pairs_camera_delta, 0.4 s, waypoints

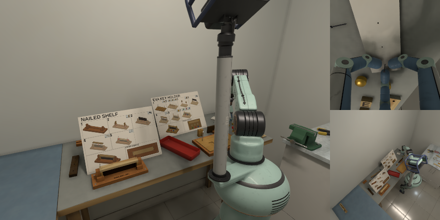R 518 96 1518, 0 94 35, 98 -7 20, 14, tips 0 -15 132, 13 7 132, -13 8 132. Base. Camera 634, 0 -94 -35

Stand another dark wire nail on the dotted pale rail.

position x=+0 y=-11 z=-4 grip=+1 thumb thumb_x=+0 thumb_y=+0 thumb_z=+0 index index_x=+0 index_y=+1 index_z=+0 middle middle_x=+0 middle_y=+0 middle_z=+0 | base forward=+0 left=+0 turn_left=+0.0
